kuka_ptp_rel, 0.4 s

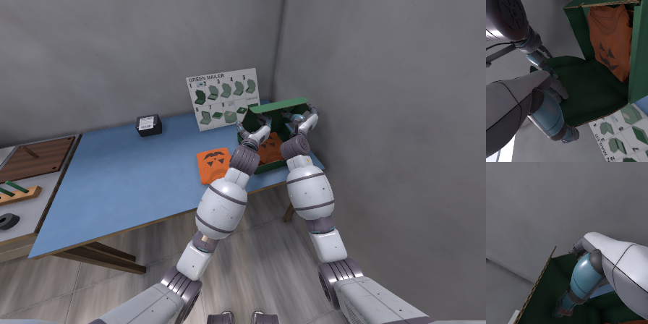R joints 37 11 -12 102 -45 -45 141, 864 -254 1032, 97 25 -2, 25 -97 0, 112, tips 17 -14 151, 29 107 155, 6 129 154. L joints 34 0 -28 111 -21 -36 -67, 779 -29 1022, 93 37 -1, -37 93 1, 79, tips 21 -9 153, 30 -109 155, 6 -109 154. Torso joints 495. Base. Head 0 50. Camera 183 0 1457, 64 0 -77, 0 -100 0

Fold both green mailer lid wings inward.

R: GRIP(118.6)
R: SET_thumb({thumb_x -0.6, thumb_y -12.8, thumb_z -5.7})
L: GRIP(77.2)
L: SET_thumb({thumb_x 0.0, thumb_y 1.2, thumb_z 0.1})
